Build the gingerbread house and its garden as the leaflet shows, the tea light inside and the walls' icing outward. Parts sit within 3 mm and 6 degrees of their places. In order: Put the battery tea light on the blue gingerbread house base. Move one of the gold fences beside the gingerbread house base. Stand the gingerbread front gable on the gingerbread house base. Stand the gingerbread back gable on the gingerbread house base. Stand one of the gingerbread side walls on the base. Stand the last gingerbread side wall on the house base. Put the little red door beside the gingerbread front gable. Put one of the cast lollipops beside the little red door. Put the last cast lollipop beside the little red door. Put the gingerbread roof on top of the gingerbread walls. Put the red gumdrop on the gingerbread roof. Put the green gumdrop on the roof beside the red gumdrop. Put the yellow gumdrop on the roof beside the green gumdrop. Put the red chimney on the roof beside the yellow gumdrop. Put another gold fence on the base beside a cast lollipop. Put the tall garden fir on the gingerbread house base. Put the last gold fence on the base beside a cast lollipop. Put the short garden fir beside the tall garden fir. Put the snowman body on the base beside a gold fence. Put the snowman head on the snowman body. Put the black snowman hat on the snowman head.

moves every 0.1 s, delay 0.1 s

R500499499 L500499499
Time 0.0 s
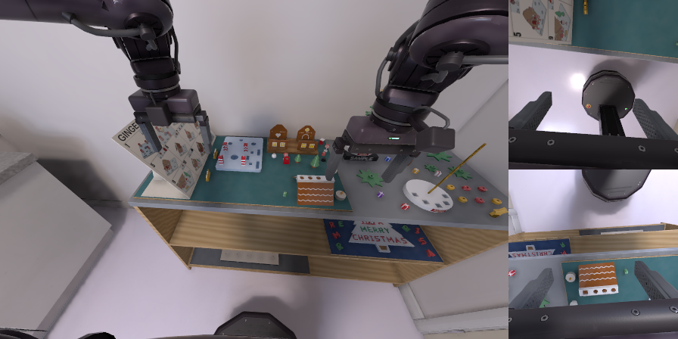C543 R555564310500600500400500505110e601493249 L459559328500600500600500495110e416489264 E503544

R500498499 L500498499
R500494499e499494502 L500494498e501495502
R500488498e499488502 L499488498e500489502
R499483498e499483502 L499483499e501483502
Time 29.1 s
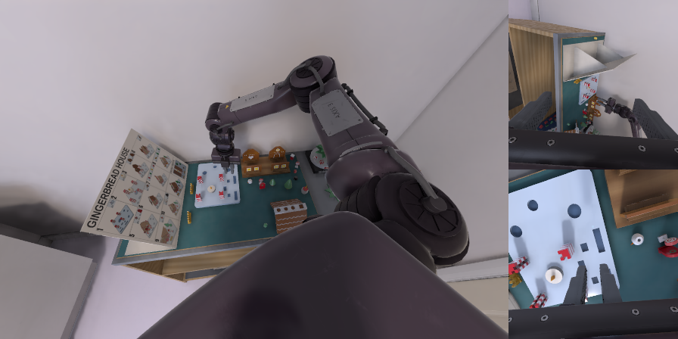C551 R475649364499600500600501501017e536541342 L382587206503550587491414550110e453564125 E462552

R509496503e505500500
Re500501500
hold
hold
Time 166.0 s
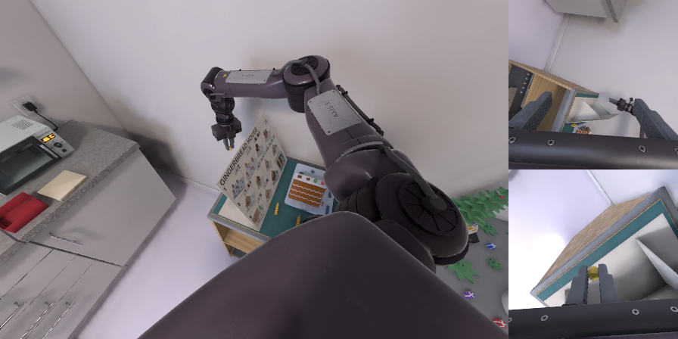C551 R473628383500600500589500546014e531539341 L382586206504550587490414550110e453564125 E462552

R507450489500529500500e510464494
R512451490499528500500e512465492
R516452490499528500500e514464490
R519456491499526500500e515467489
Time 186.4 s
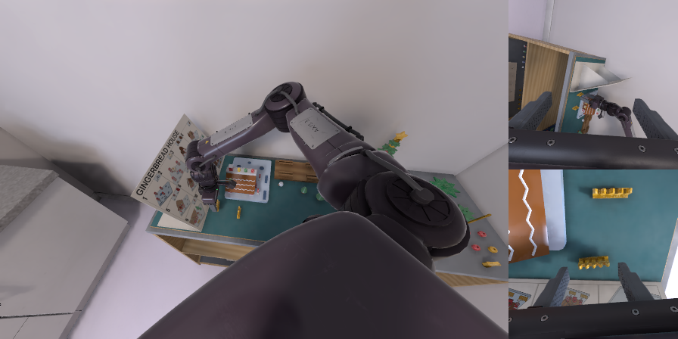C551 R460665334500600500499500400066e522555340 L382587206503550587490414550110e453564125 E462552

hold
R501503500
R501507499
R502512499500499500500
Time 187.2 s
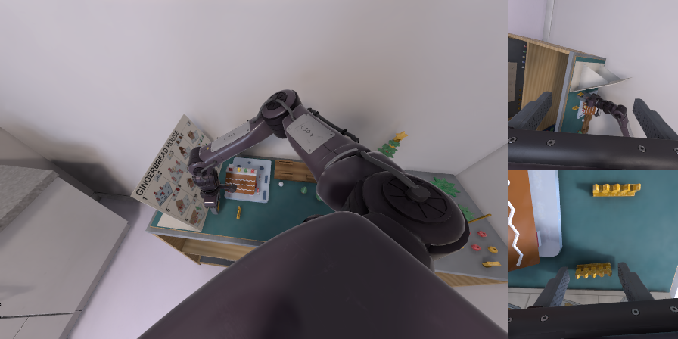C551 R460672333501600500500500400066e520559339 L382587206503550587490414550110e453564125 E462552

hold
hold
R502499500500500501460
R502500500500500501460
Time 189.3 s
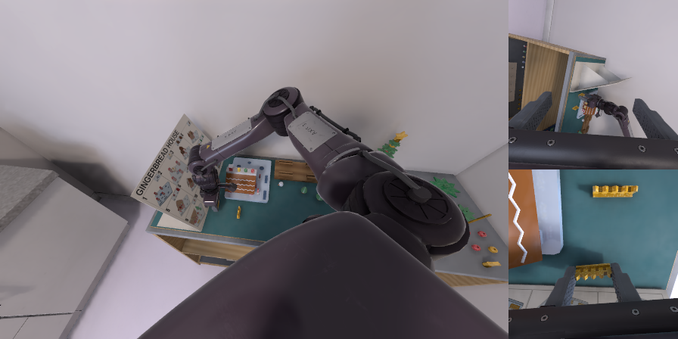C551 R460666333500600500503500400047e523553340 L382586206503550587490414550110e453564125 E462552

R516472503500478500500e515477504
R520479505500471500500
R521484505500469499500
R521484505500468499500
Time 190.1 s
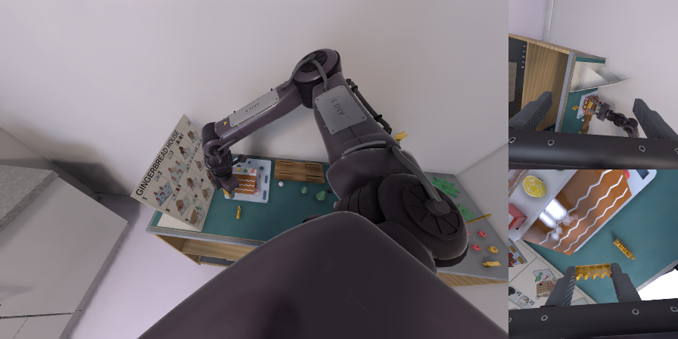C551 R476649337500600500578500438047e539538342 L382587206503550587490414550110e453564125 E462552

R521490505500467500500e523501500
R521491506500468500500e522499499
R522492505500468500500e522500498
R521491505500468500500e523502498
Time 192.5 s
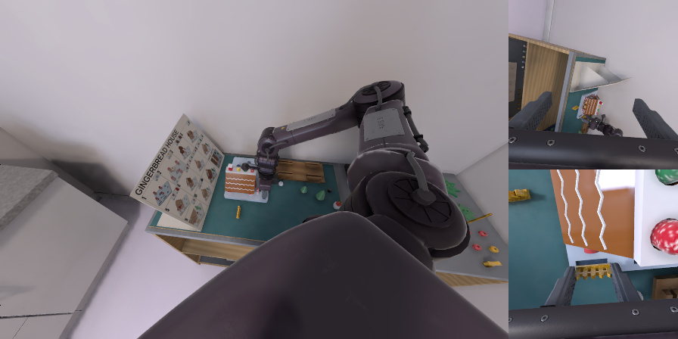C551 R513664347500600500513500599047e572552337 L382586206503550587490414550110e452564125 E462552

R501502499
R500504498
R500505498
R500505499501500500500
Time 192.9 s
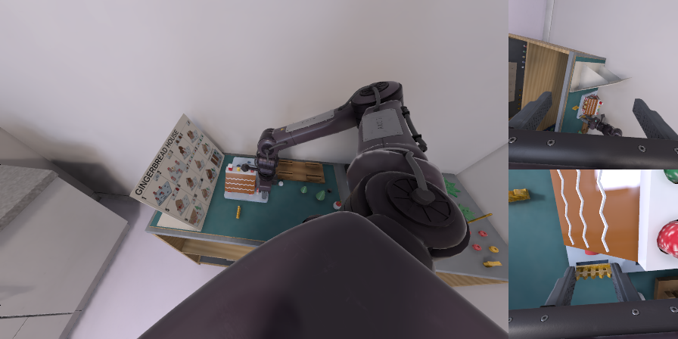C551 R513666347500600500513500599047e572553337 L382586206503550587490414550110e452564125 E462552

R501504499
R501504499
R501505500
R501505500
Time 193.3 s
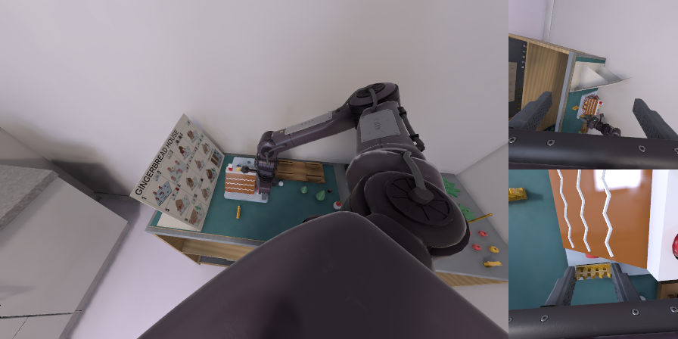C551 R513668347500600500513500599047e571553337 L382586206503550587491414550110e452564125 E462552

R501503500
R501501499
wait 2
R501501499
R501502499
R501503499
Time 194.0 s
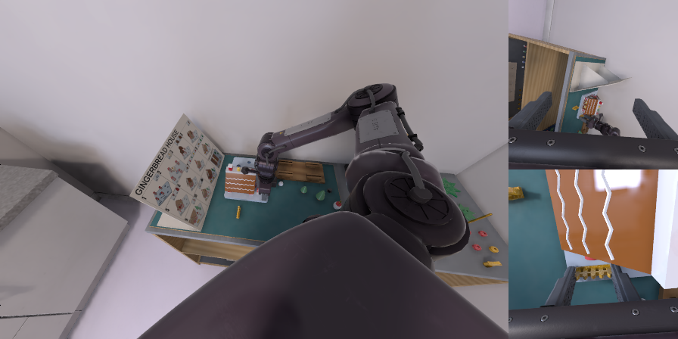C551 R513669347500600500513500599047e571554338 L382586206503550587490414550110e452563125 E462552

R501500500
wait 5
R501500499500500500510
R501500499500500500508
hold
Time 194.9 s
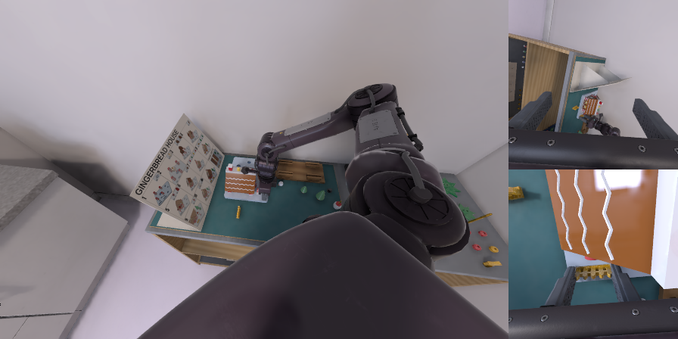C551 R513669347500600500513500599047e571554338 L382586206503550587490414550110e452564125 E462552

hold
hold
R501495500
R502489500
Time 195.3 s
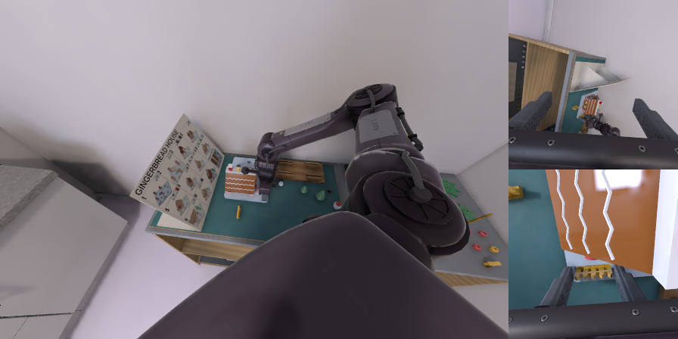C551 R513669347500600500513500599055e571554337 L382586206503550587490414550110e452563125 E462552

R510483499500502500500
R520480498500505501500
R532482498500508501500
R543487498500510500500
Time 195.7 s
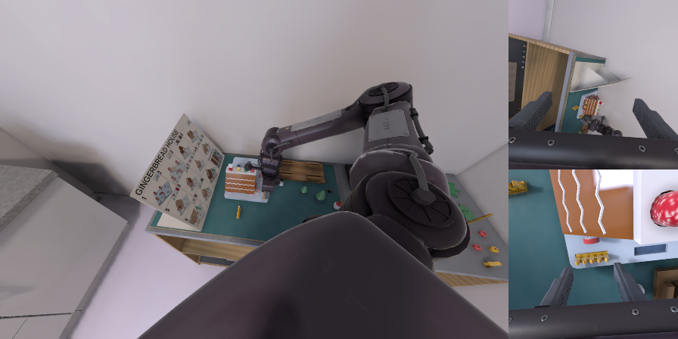C551 R517663346500600500516500599055e578552334 L382586206504550587490414550110e453563125 E462552

R548491497500510500500
R550492497500511500500
R549492497500511499500
R548492496500511499500
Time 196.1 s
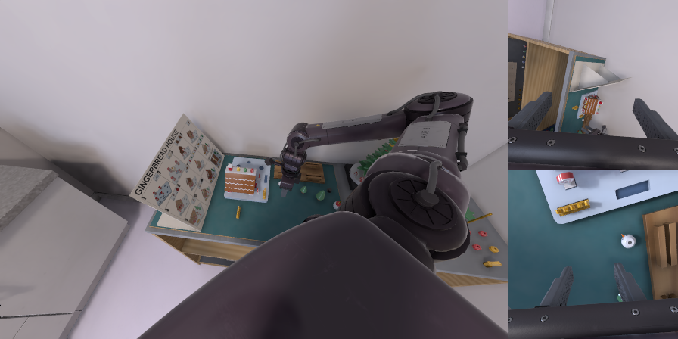C551 R540658346499600500534500594055e600551316 L382586206503550587491414550110e452563125 E462552

R549493497500511500500
R550493497500511500500e525504457
R548493496500511500500
R545494497500511500500
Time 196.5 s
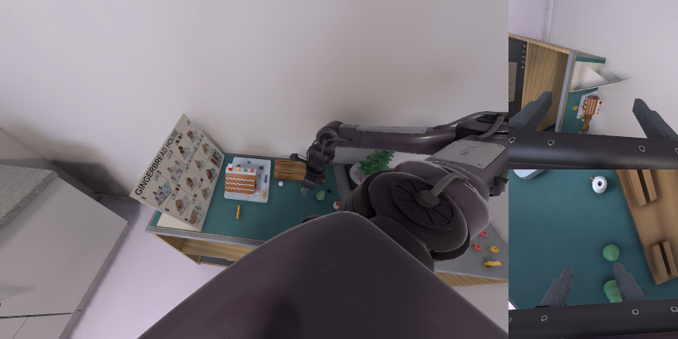C551 R561654345500600501550500587055e611552298 L382586207503550587491414550110e452564125 E462552

R538496497499509499500
R525498498500506500500
R513499499500503500500
R504499500
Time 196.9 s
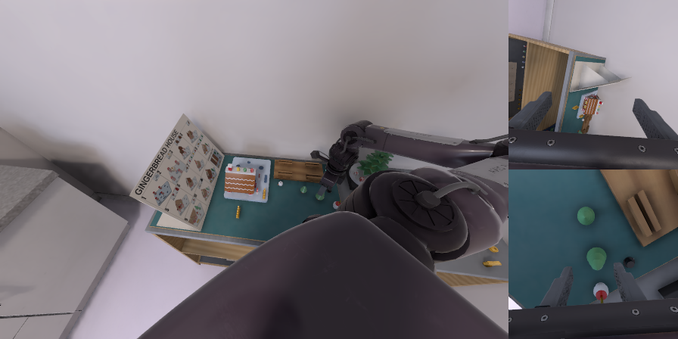C551 R575653344499600500559500581055e614551290 L382586207503550587491414550110e451564126 E462552

hold
R500500500
hold
hold
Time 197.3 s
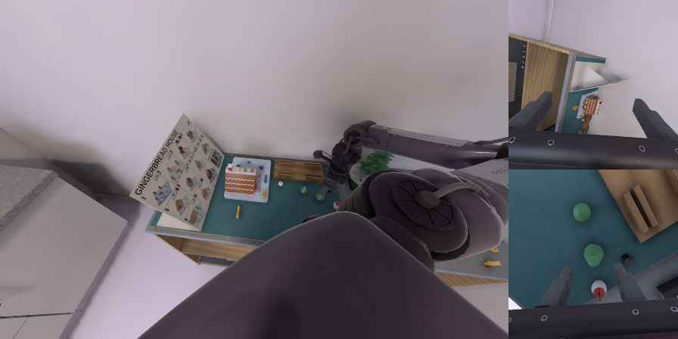C551 R576653344500600500560500580055e614551290 L382586207503550587491414550110e452564125 E462552

hold
R498500499
hold
R499500499
hold
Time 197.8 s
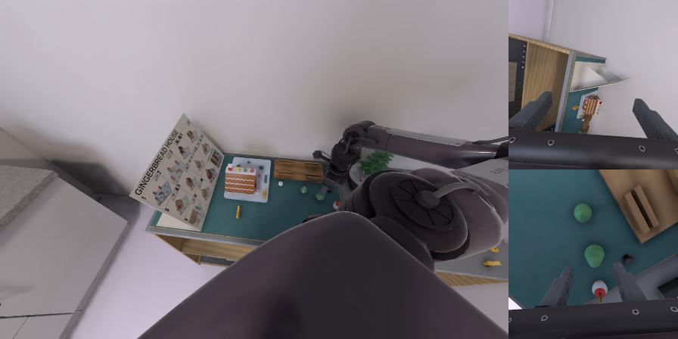C551 R576653344500600500560500580055e614551290 L382586207503550587491414550110e452564125 E462552

hold
R500504500
R501511501
R501520501e497504508
R501528500
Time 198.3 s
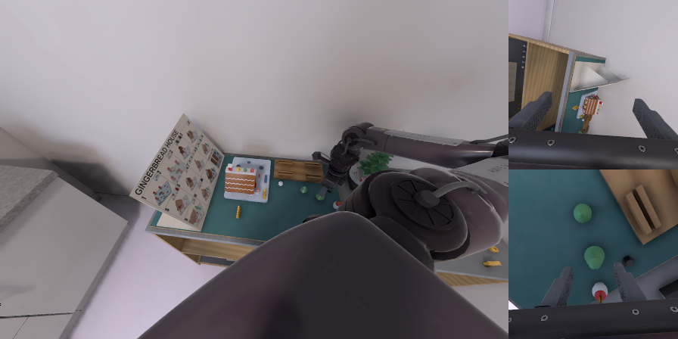C551 R576655344500600500560500580055e613551291 L382586207503550587491414550110e452564126 E462552

R500530501
R501528500e491495522
R500520499e492493519
R500511499
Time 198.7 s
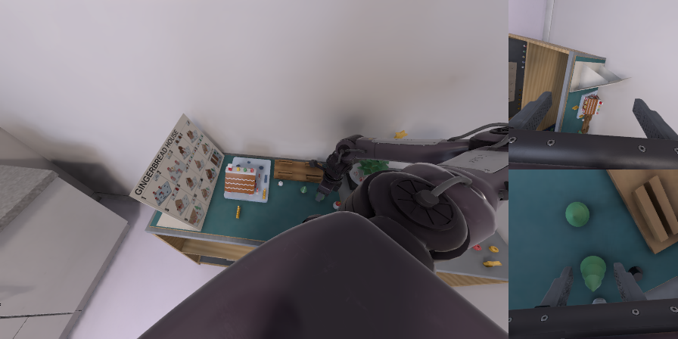C551 R576670344500600499560501580055e609550301 L382586207503550586491414550110e452564125 E462552

hold
R500500499
R500499499501500500460
R500499499500500500460
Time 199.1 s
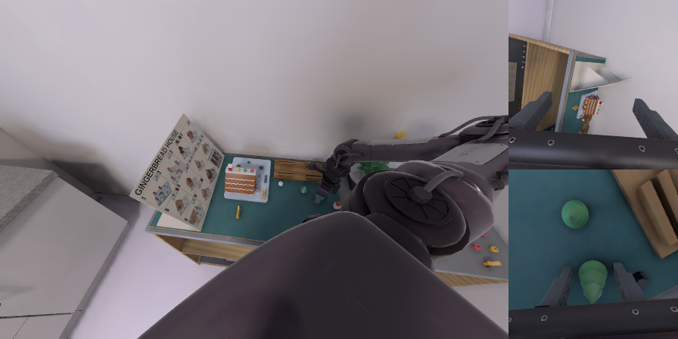C551 R576671344500600500560500580055e609550302 L382586207503550587491414550110e452564125 E462552

R500500500500500500460
R500500500
R500500499500500500460
R500499499500500500461
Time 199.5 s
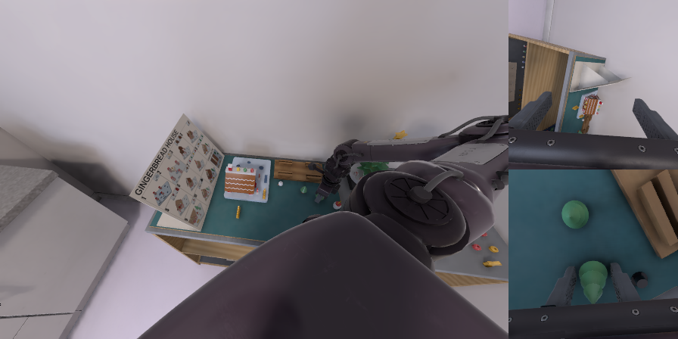C551 R576671344500600500560500580039e609550302 L382586207503550586491414550110e452564125 E462552

hold
hold
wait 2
R500491499
R500481500
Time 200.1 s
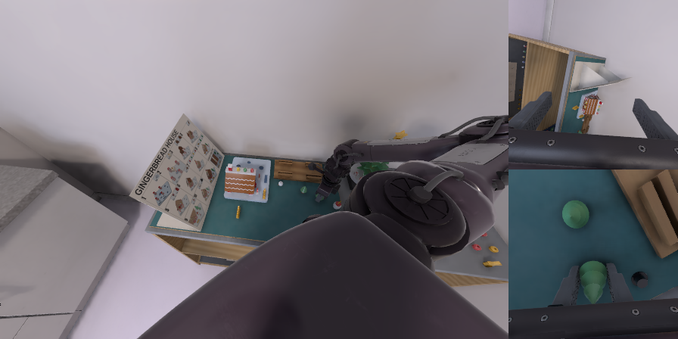C551 R576670344500600500560500580035e610550300 L382586206503550586491414550110e452564125 E462552

R496469503500501500500
R491461508
R483461517500502499500
R474466525499503499500
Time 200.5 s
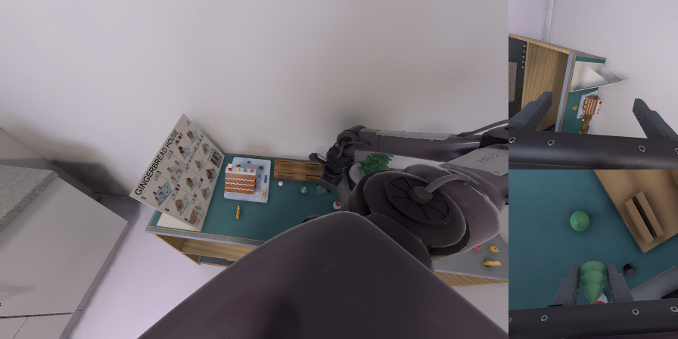C551 R573657347500600501561500579035e611549297 L382586207503550587491414550110e452564126 E462552

R467475531499503500500
R463484533500503500500
R459493533500503500500
R457499532500504500500
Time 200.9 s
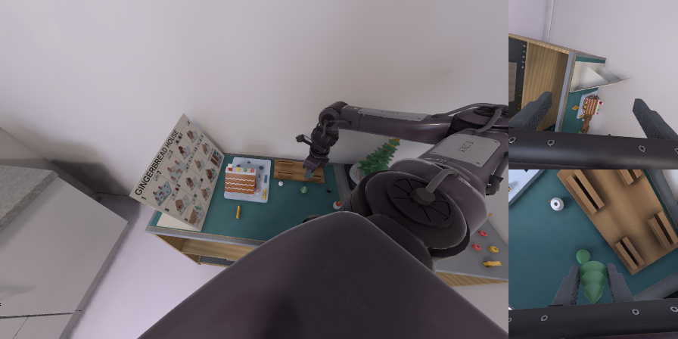C551 R558647360500600500564500576035e605550308 L382586206503550586491414550110e452564125 E462552

R455502530500504500500
R454502527501503500500
R453502525501503500500e460499533
R452502523501504500500e457500528
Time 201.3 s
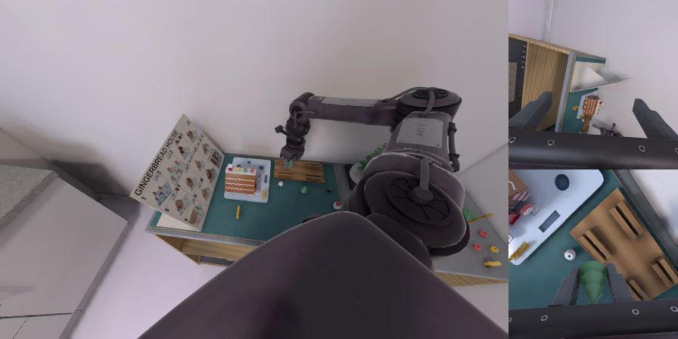C551 R535649375500600499569500572035e585550330 L382586206503550586491414550110e452564125 E462552

R450501521501504500500e455502525
R450503517500504500500
R449503516500504501500
R449504514501504500500
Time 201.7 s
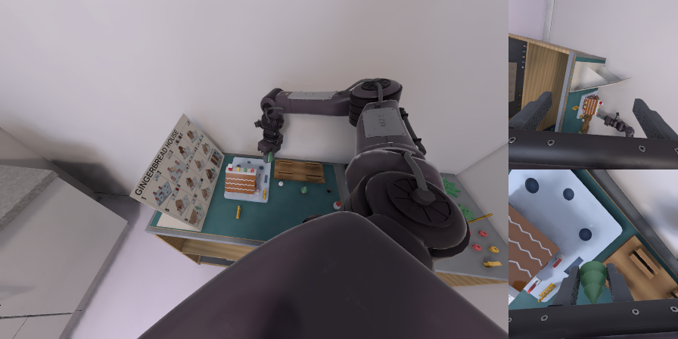C551 R513650384500600499574500568035e564552340 L382586206503550586490414550110e452563125 E462552

R448506511501503500500
R448508508501503500500
R451510506501504500500
R457512504500503501500
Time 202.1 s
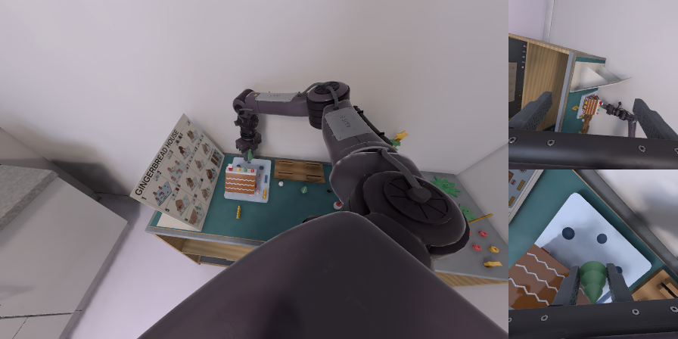C551 R490654388501600500577499563035e540557342 L382586206503550586490414550110e453563125 E462552

R469517503500502501500
R483522501
R494519500
R500513500
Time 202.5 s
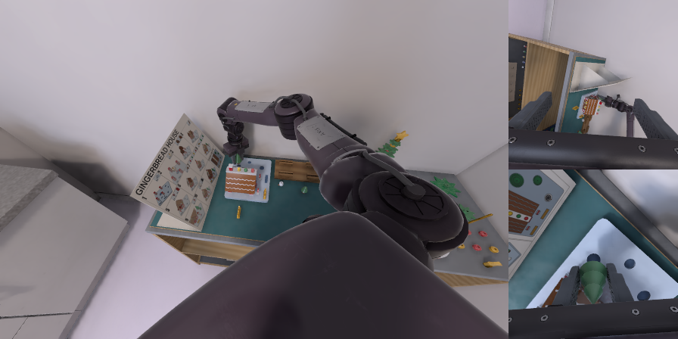C551 R480662389500600500579500562035e527563340 L382586206503550587490414550110e453563125 E462552

R502507499
hold
hold
hold
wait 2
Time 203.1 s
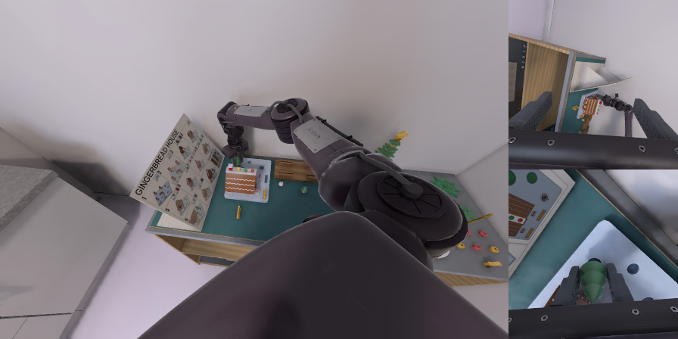C551 R480664389500600500579500562035e526564339 L382586206503550587490414550110e453563125 E462552

R502499499
hold
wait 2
R502500500
R502501500
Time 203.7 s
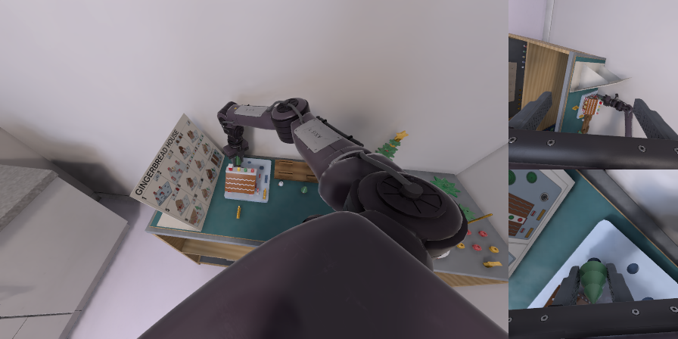C551 R480664389500600500579500562035e526564339 L382586206503550587490414550110e453563125 E462552

R502503499
R502504499
R502504499
R502504499
